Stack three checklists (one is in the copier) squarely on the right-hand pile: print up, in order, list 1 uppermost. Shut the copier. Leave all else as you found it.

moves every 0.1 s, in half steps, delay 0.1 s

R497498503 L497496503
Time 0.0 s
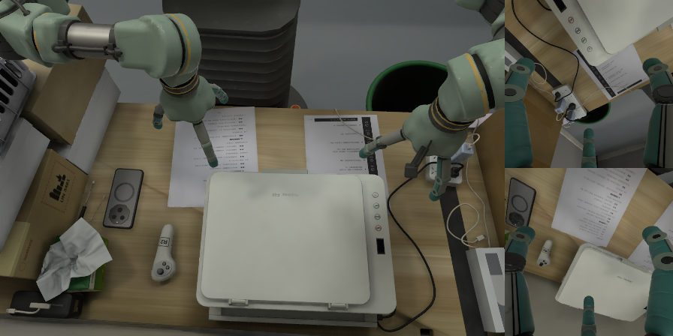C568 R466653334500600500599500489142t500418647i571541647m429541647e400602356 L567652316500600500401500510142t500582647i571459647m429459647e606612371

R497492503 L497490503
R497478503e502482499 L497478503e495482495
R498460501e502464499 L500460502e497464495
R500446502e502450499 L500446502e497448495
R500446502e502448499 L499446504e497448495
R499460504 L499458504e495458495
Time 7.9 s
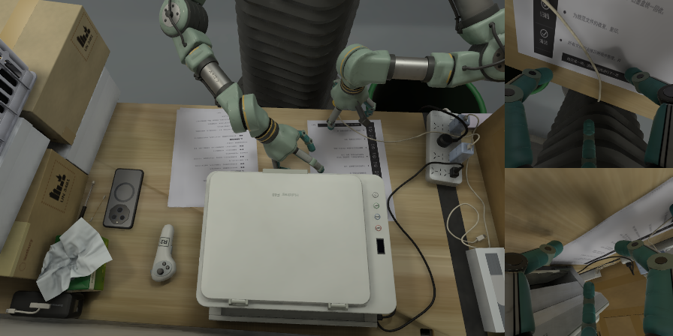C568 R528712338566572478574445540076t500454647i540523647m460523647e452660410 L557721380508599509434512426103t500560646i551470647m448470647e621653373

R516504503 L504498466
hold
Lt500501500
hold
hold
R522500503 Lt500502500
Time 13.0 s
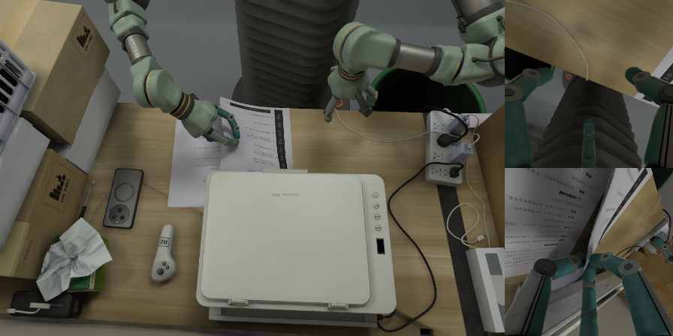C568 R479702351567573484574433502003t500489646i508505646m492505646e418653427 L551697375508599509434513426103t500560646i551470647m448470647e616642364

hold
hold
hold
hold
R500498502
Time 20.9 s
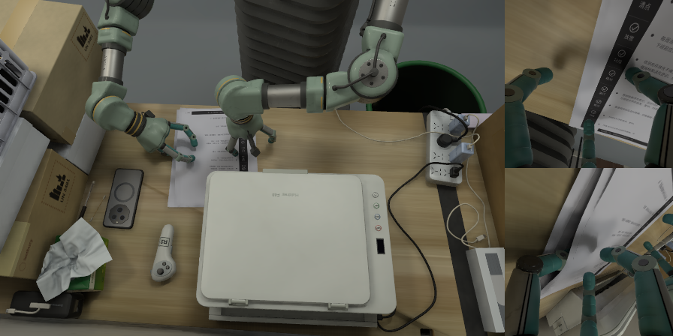C568 R447718350567573486574433504035t500475646i522513646m478513646e421651423 L490720361508599509434513426103t500560646i551470647m448470647e554648359

L526498502
hold
L506498502
hold
hold
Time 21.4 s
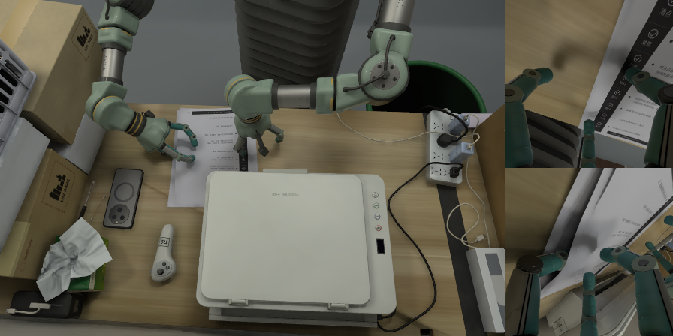C568 R447718350567573486574433504035t500475646i522513646m478513646e421651423 L494720361508599509434512426103t500560646i551470647m448470647e558649358

L478492499
L454488499
Rt500490503 L432486499
L428492499
L446502500
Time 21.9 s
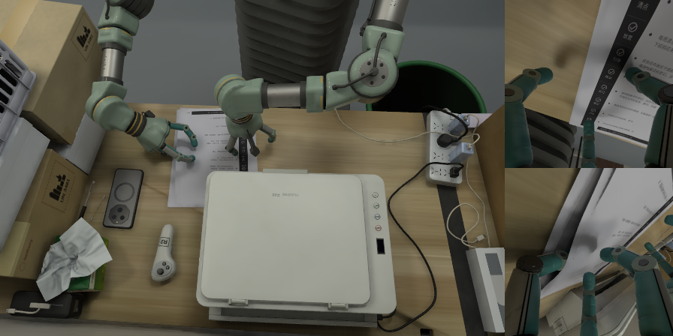C568 R447718350567573486574433504035t500475646i522513646m478513646e421651423 L487719361509599510434513426103t500560646i551470647m448470647e553648358

L472508500
L500508500
L518506501
L528502502
L530500502
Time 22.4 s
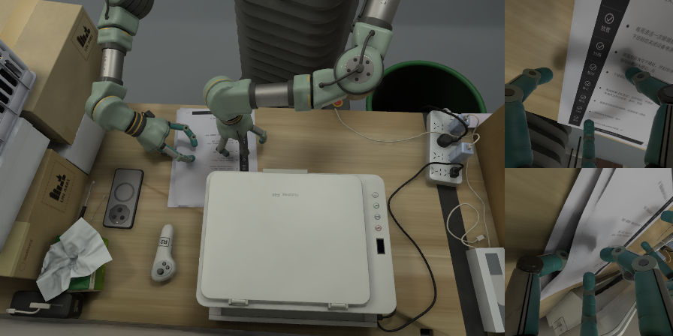C568 R447719350567573486574433504035t500475646i522513646m478513646e421651423 L483720361509599509434513426104t500560646i551470647m448470647e547648360

L530498504
L528498502
L522498503
hold
hold
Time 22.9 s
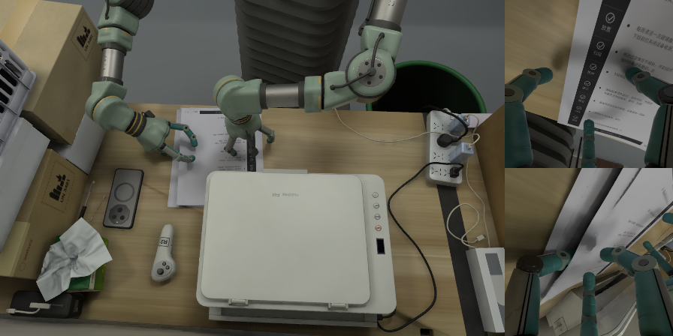C568 R447718350567573486574433504035t500475646i522513646m478513646e421651423 L488720361508599509434512426104t500560646i551470647m448470647e552648359

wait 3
Lt500499501
R502494506
R502480506
R496472504498502506500t500490503 Lt500499500
R484476503499504514500
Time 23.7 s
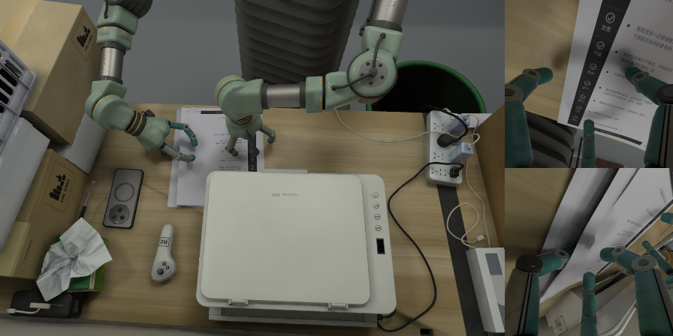C568 R447717350567573487574433504038t500471648i522513646m478513646e420651424 L489720361508599509434512426103t500560647i551470647m448470647e553648359

R472482502497504520500t500497501
R466490502498504526500t500505499
R474488502499504522500t500506498i502501500m498501500 L502494502
R490482501499504516500 L504484502
R516484503501502508500t500503498 L522480503
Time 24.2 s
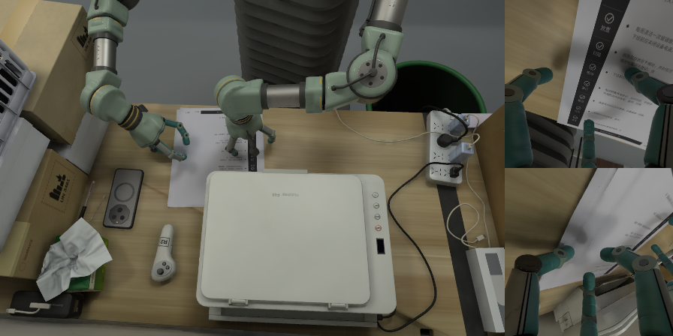C568 R442715350556581484583444502039t500470648i523513646m477513646e415648427 L489720361508599509434512426103t500559647i551470647m448470647e553648359

R542496505t500501499 L550482505t500501500
R551510507 L577488507
R540520505 L593492508
R522524503 L583504509e576510495
R508526503 L555520506e548520505
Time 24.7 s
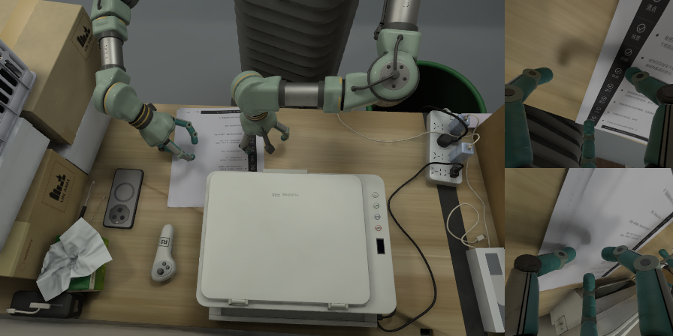C568 R448716350554583484584445502040t500472646i524514646m476514646e414649428 L500717362508599509434512426103t500560647i551470647m448470647e563647356

R502520502 L534526504
R502512502 L534520500
L554508494
L581502487
R504502504 L605502479t500499500
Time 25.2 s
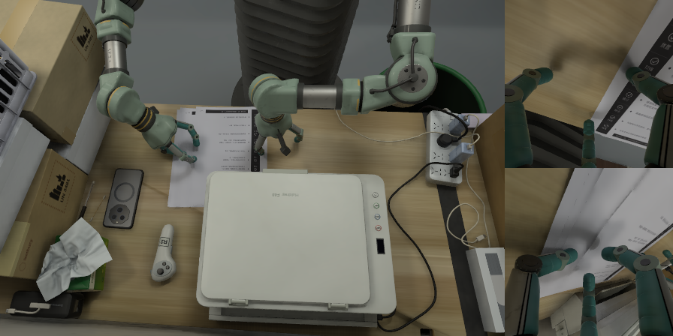C568 R448719350554582484584445502038t500475645i524514646m476514646e416651428 L509721362508599509434512426104t500561647i551470647m448470647e572649356

Rt500496502 L621502474
Rt500495502 L627502474
L631502475
Rt500494502 L631502481t500498500
L631502487
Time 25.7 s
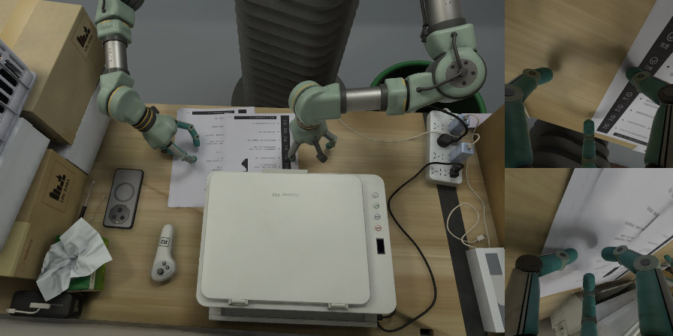C568 R448719350554583484584446502038t500475646i524514646m476514646e416651428 L531721357507599508434511426104t500561647i551470647m448470647e593646357

L634500493
Rt500493503 L634500497
R506500504 L634500499
R510494503t500492503 L632500501
R514490503 L632502499
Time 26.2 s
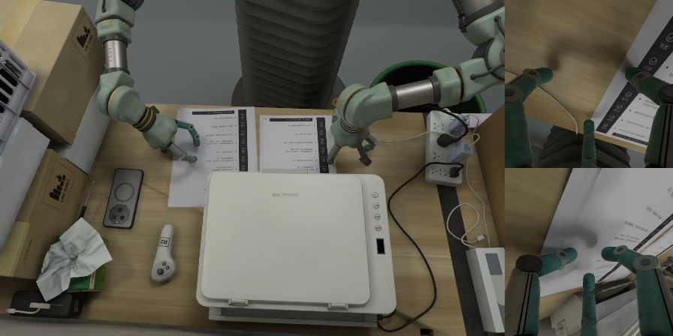C568 R448719350554583484584446502039t500473647i524514646m476514646e416650428 L557721355508599509434511426103t500560646i551470647m448470647e616641363

R518486503 L632502499
R518474503t500494501i501501500m499500500 L610494501
R514456503500500500500t500496500 L570480501500502498500
R510428499502502504500t500493499i506504500m494503500 L520466499496508500500t500497500i497502500m503502500
R504400496505506512500t500498498 L476452494488516503500
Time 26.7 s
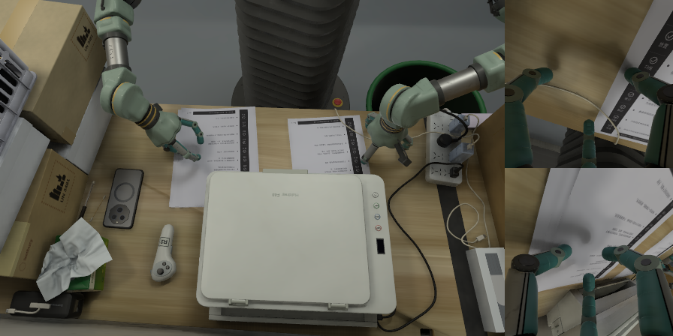C568 R451714350554583484584446502045t500465648i525514646m475514647e415649428 L578720354508599509433512426103t500559647i551470647m448470647e633634372

R501376492507510518500t500498499i507504500m493504500e477430483 L447446487482526507500t500499500i498501500m502501500
R501362488510514523500t500496499i508505500m492505500 L429444485477534510500t500498500i497502500m503501500
R495358482510514525500t500494500i507504500m493504500 L419444483475538510500t500501500i499501500m501500500
R488360475510512527500t500489500i510506500m490506500 L417444483473540510500t500499500i497502500m504502500
R480368463506508528500t500495500i505503500m495503500 L415444484473540510500t500498500
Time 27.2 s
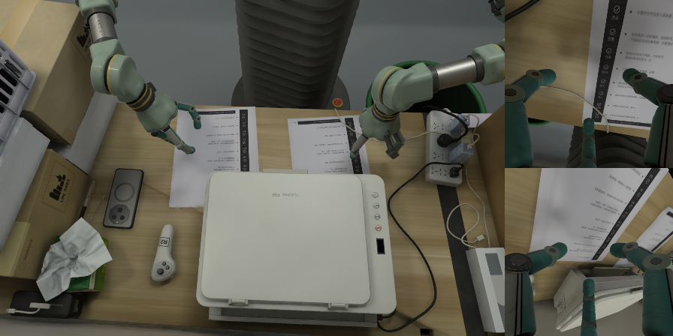C568 R451690347541590485590457493066t500458647i535521646m465520647e410636426 L567710351503600495420499440096t500557647i548472647m452472647e631631370

R471376452504506528500t500489500i510506500m489506500 L417444483473540510500i497502500
R462386438498502528500t500495500i505503500m495503500 L415444484473540512500t500497500i497502500m503502500
R451396425496498528500t500488500i511506500m489507500 L417444483475540512500t500496500m502501500
R453418433494494524500t500491500i509505500m492505500 L415444484475540512500i497502500m503502500
R467446456i507504500m493504500 L417444481473540510500t500496500
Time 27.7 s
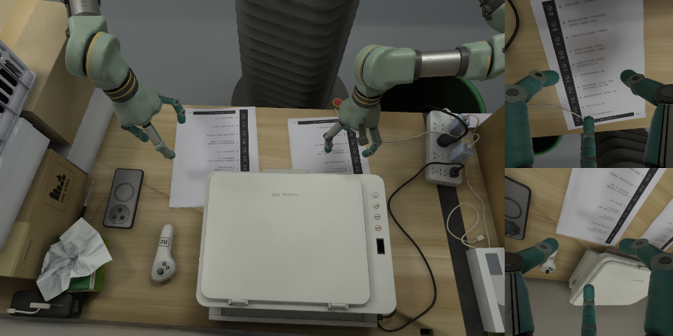C568 R443668336523596485596475490093t500445647i547527647m453527647e415616416 L550699347492597477408484465088t500553646i544474647m456474647e624630365

R485474481 L415444482473540510500t500495500i497502500m503502500
L417444481473540512500t500499500i498501500
L417444483473540512500t500498500i496502500m504502500
L417444483473540512500i499500500m501501500
L417444483473540512500t500497500i497502500m503502500
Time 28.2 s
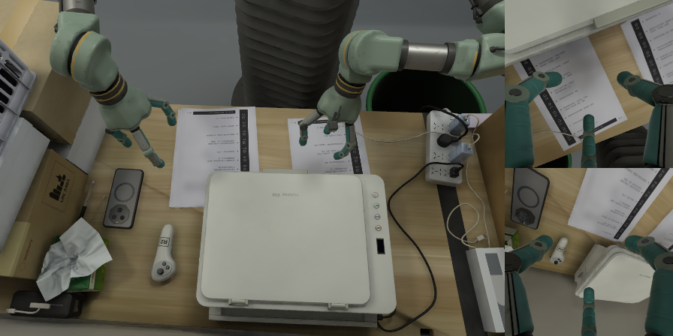C568 R440663331519597484598480492103t500440647i552530647m448530647e419609411 L533689342477590464404473495079t500549646i541477647m460477647e617628360

L417444481473540512500t500497500i497502500
L418446479473540512500t500495500i496503500m504502500
L418446479473540510500t500495500i497502500
L428456473477534510500t500495500i497501500m503502500
L443472460480528507500t500498500i496502500m503502500
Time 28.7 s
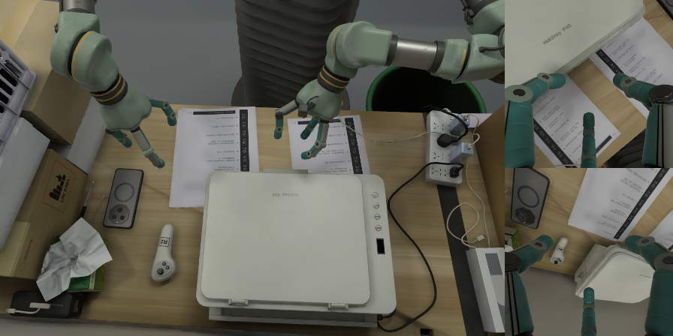C568 R440663331519597484598480492103t500440647i552530647m448530647e419609411 L516678338460581457409468527070t500543647i537479647m463479647e610627356

L463498448488518505500t500498500i499500500m501501500
L480520441t500499500
L492538442
L497548450
L500544464
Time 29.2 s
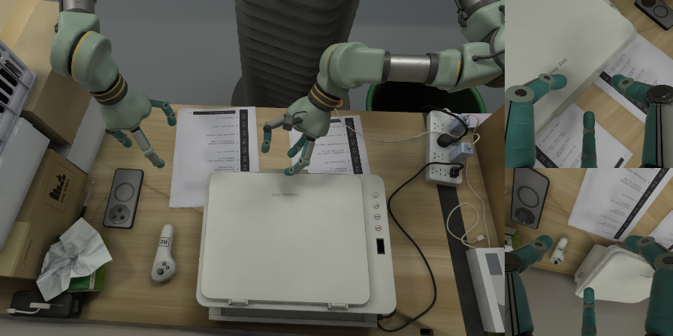C568 R440663331519597484598480492103t500440647i552530647m448530647e419610411 L510680327453577457413468538066t500541647i535479647m465480647e607628355

hold
hold
L500502500
hold
L500498502
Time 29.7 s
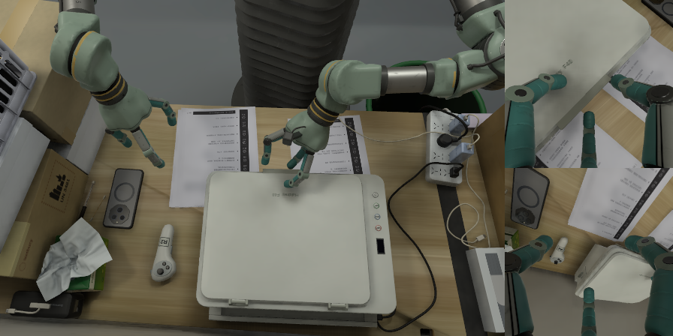C568 R440663331519597484598480492103t500440647i552530647m448530647e419610411 L510685323453577457413468538066t500541647i535479647m465480647e607631356

hold
hold
L498496504
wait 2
L499496488
L500496474
L500494470
L500492476
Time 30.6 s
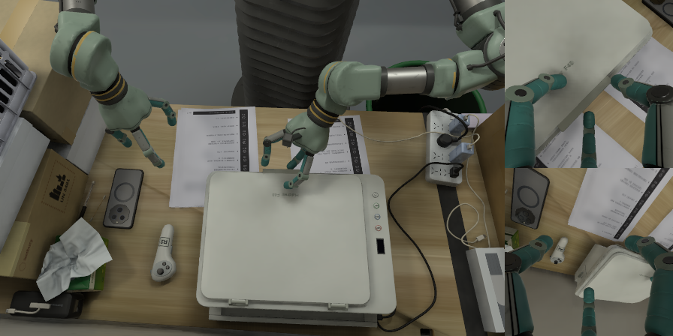C568 R440663331519597484598480492103t500440647i552530647m448530647e419610411 L509685322453577457413468538066t500541647i535479647m465480647e607631356

L499488486
L499482492
L500478494m506498500e496484494
L500470496m508499499
L502454496498498500500m511500499
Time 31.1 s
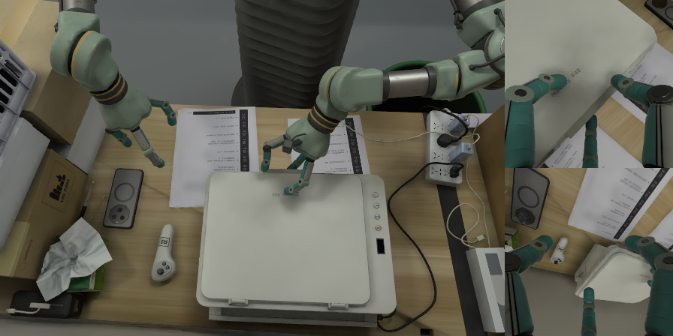C568 R440663331519597484598480492103t500440647i552530647m448530647e419610411 L509683319453577457413468538071t500541647i535479647m457480647e606630355

L502434494m513500498
L501412488498496500500m515501498
L501394484498496500500m514500498
L500378474496494502500
L500368466494494502500m512500499
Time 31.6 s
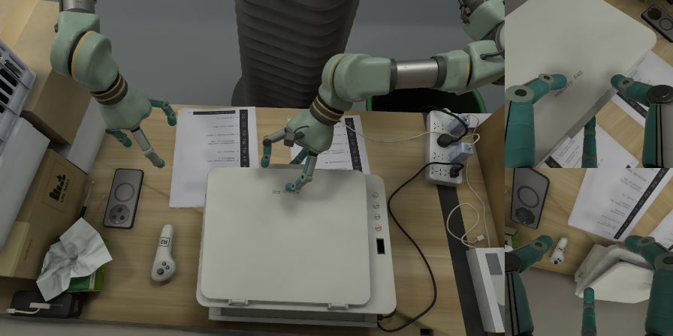C568 R440663331519597484598480492103t500440647i552530647m448530647e419610411 L509672317454577456412468536068t500541647i535479647m462480646e606623354

L501366454494494504500m512500499
L502366446492492507500m512499499
L502370436490492507500m512499499
L501374426488492507500
L500382416488494507500
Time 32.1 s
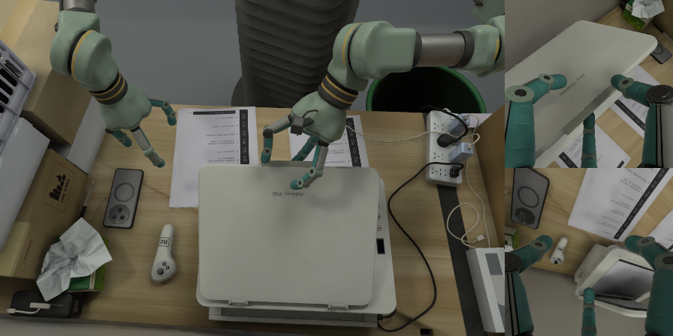C568 R440663331519597484598480492103t500440647i552530647m448530647e419610411 L510646309453574452412466533064t500541647i535479647m467480646e605611352

L502388410489494509500m505498500
L502396404489494509500m503498500
L503402400491494509500m501499500
L503410392491492509500m500499500
L503418388489492509500m499499500
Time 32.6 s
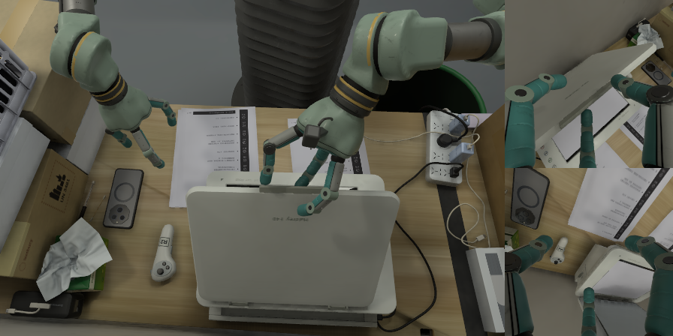C568 R440664331519597484598480492103t500440647i552530647m448530647e419610411 L510625291452568445412464531063t500541647i535479647m471479646e600602351

L502430384489492509500m498499500
L500442384488494507500m498500500
L501454388490494507500m498500500
L500464406490494505500m499501500
L502482470494498502500m499501500
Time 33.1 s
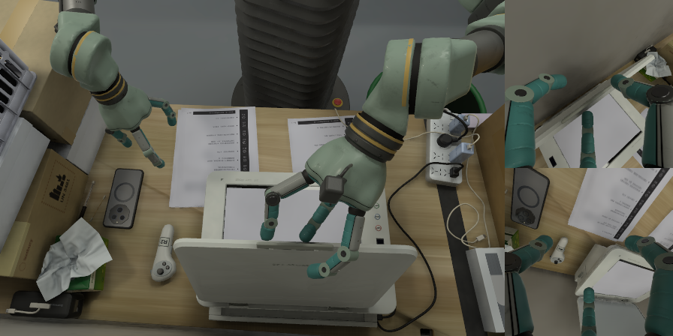C568 R440663331519597484598480492103t500440647i552530647m448530647e419609411 L510612267451562439413461530066t500541647i535479647m466478647e588597349

L503500542496502496500t500501500m499501500
L506520594497508488500
L511536609497514480500i501500500m499500500
L513550603494518472500
L514560591494522468500t500501500i501499500m498499500
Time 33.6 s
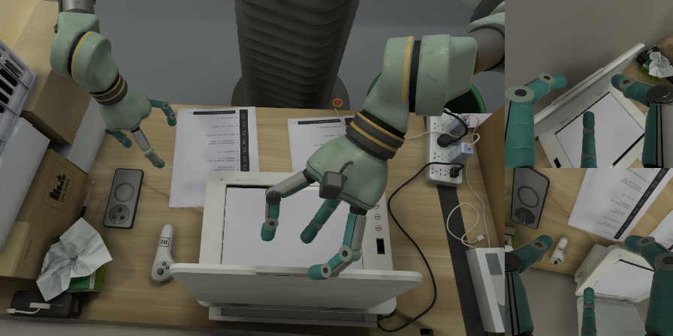C568 R440663331519597484598480492103t500440647i552530647m448530647e419609411 L510612271452562438412465533066t500542647i536479647m465479647e592597350

L514570583491524462500
L515572577491526460500t500501500i501499500
L515572577489526461500
L517570579489526461500t500501500i502499500
L515570579489526461500m499500500
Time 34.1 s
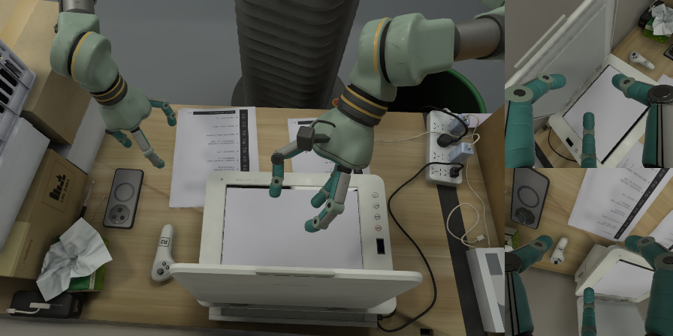C568 R440664331519597484598480492103t500440647i552530647m448530647e419610411 L514626287458569441413489548069t500543647i537479647m463479647e601599352

L517572577489526459500t500502500m499499500
L515572577489526459500
L515572575489526461500i501500500m499499500
L513570569489526461500
L510568561491526460500m499500500
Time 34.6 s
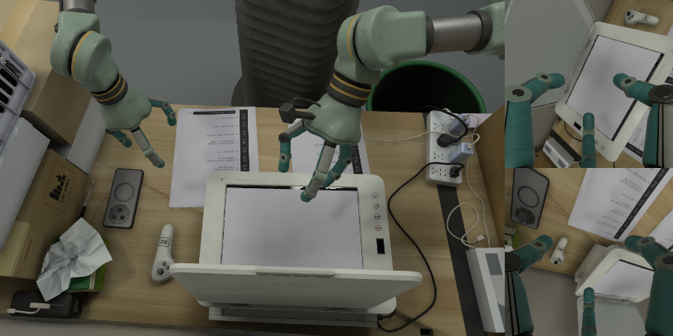C568 R440663331519597484598480492103t500440647i552530647m448530647e419610411 L517641302467574441424516563072t500544646i538478647m462478647e605599353

L507564550491526458500
L503562540493526458500
L500560528495526458500
R504502502t500497500i503502500m497502500 L495558520495526460500
R532520494498496502500t500495500i505503500m495503500 L495556514497526460500
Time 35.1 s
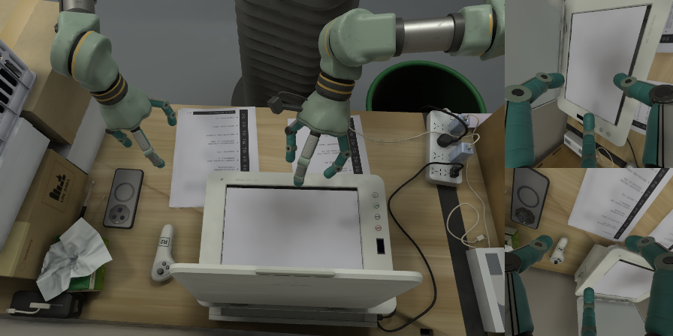C568 R440663331519597484598480492103t500440647i552530647m448530647e419610411 L519655311478578442444538573073t500544646i538478647m462478646e601599352

R563544482496490504500t500497500i503501500m497501500 L493554511495526460500
R588562474494484506500t500492500i507504500m493504500 L492554507497526458500
R600572469495482508500t500497500i502501500m497501500 L494554506497526458500
R602572469493482509500t500490500i509505500m491505500 L494556506497526458500
R604574469492482507500t500498500i502501500m498501500 L493554509497526458500
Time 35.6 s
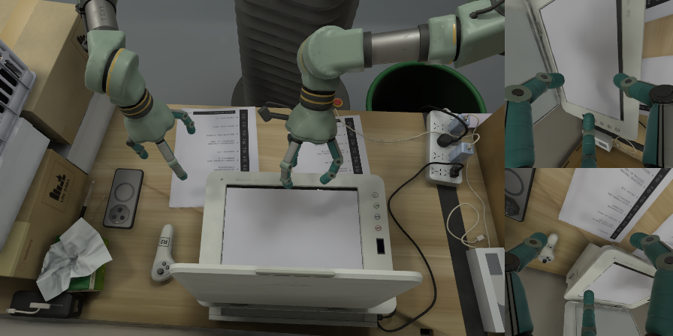C568 R451672327517597483598483499119t500432647i558534647m442534647e426614407 L518666313490581443470553580073t500544646i538478647m462478646e591598349

R602572469492482507500t500491500i509505500m492505500 L493554509495526458500
R596570472492484507500t500492499i507504499m493504499 L492550507495526462500
R571550481494488504500 L494536506496518472500
Ri503502500 L496520504499510484500
Rt500499500
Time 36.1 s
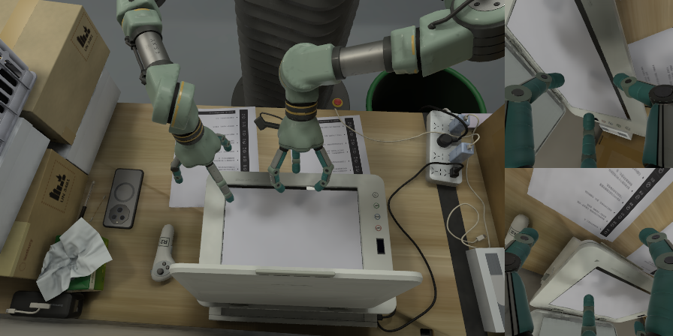C568 R471686321515597481599487511141t500421646i568539647m432539647e441623400 L517677314502581441499559581073t500544646i538478647m462478646e580598348

Rm499501500
hold
hold
hold
R500508504 L500498500
R500520504 L500500498
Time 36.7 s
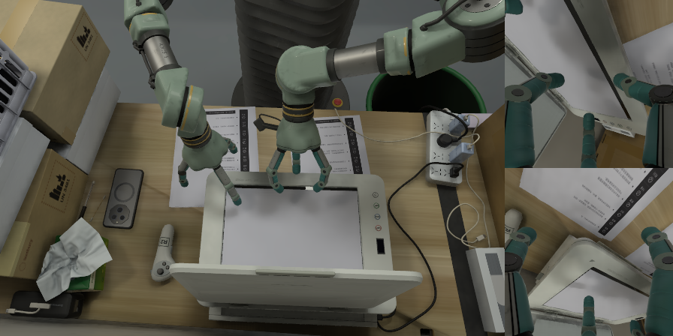C568 R472688320515597480598488512142t500420646i569540647m430540646e442624399 L517678314503581441502559581073t500544646i538478647m462478646e578599348

R500532504 L500502498
R500534504 L498502498
R508524503 L498502498
R518512505 L498502496
R526502502 L498502496
